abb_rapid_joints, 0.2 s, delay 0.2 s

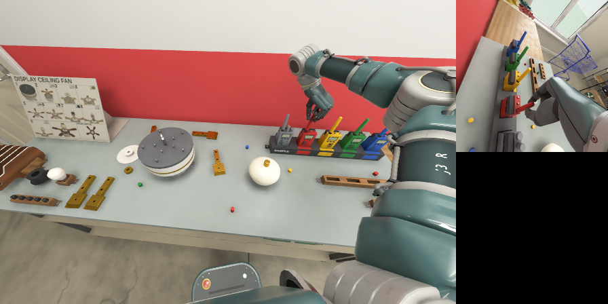R joints 107 46 -116 65 85 -114 144, 560 -427 997, 1 -1 -100, -67 -74 0, 2, tips 15 35 124, 16 58 126, 7 45 63, -10 43 56, -22 42 51. Torso joints 661. Base. Head -9 50. Camera 130 -17 1378, 63 -10 -77, -16 -99 0
MoveAbsJ [107.3,46.1,-116.1,64.6,85.0,-113.5,143.9], vmax, fine, tool0;
g_MoveTo 2.0;
Set_thumb [14.5,34.7,124.0];
Set_index [16.0,57.9,125.6];
Set_middle [6.6,45.4,62.7];
Set_ring [-10.5,43.4,55.6];
Set_little [-22.1,41.5,50.8];
Set_torso [661.4];
Set_base [0.0,0.0,0.0];
Set_head [-9.2,50.1];

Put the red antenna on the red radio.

MoveAbsJ [114.3,59.2,-119.1,90.8,67.7,-97.1,122.7], vmax, fine, tool0;
g_MoveTo 12.1;
Set_thumb [14.5,27.6,124.0];
Set_index [14.8,67.8,124.7];
Set_middle [6.6,43.4,66.7];
Set_ring [-10.5,41.4,59.6];
Set_little [-22.1,40.5,54.8];
Set_base [0.0,-0.2,0.0];
